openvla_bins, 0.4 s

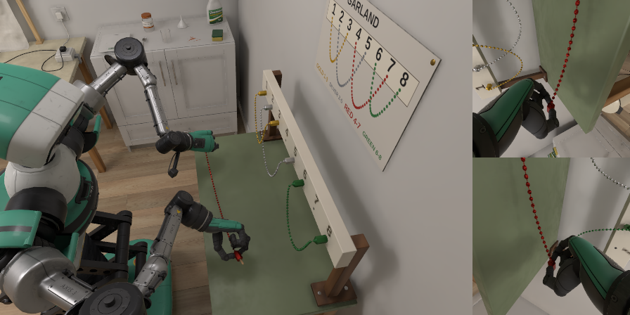R 7 274 825, 37 93 -4, 84 -32 44, 5, tips 18 33 106, 18 60 107, 7 45 63, -10 43 56, -22 42 51. L -115 -54 1133, -3 -17 98, -99 -10 -5, 4, tips 18 -33 107, 18 -59 108, 7 -45 63, -10 -43 56, -22 -42 51. Base. Camera 869, -2 -68 -73

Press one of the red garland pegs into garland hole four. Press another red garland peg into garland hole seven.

144 101 104 126 95 92 0 129 132 126 129 124 126 128 128 128 128 128 128 128 128 128 152 112 93 128 164 170 0 129 125 126 129 131 126 128 128 128 128 128 128 128 128 128 128 128 128
